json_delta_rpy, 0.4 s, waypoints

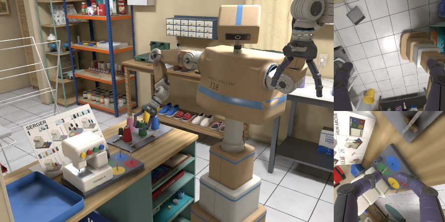R 309 -440 171, 65 -16 -74, -55 58 -60, 23, tips 0 -21 146, 0 19 146. L 328 460 614, 0 0 -100, 0 -100 0, 126, tips 0 75 146, 0 -74 147. Base. Camera 1229 897 906, -60 -71 -37, -76 65 -2

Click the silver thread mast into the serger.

{"right": {"position": {"x": -91.5, "y": -85.3, "z": -55.0}, "rotation": {"roll": 5.6, "pitch": -4.4, "yaw": -26.9}, "thumb": {"thumb_x": 0.0, "thumb_y": -0.1, "thumb_z": 0.0}, "index": {"index_x": 0.0, "index_y": 0.3, "index_z": -0.1}}, "left": {"position": {"x": 0.0, "y": -0.1, "z": 0.0}, "rotation": {"roll": 0.0, "pitch": -0.1, "yaw": 0.0}}}
